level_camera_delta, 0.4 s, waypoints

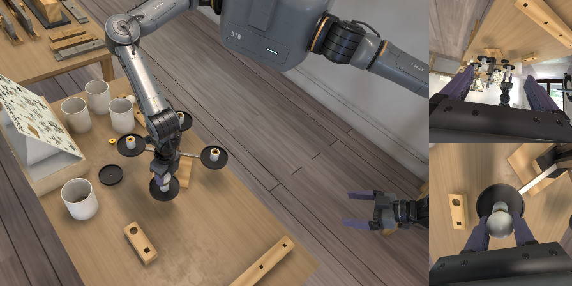R -62 928 578, -1 100 0, 56 0 83, 43. L 518 796 430, -71 62 34, -43 0 -90, 94. Base. Camera 1145, 10 77 63, 99 -12 0

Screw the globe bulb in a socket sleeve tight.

R501500500500598500498 L500500500500500500501
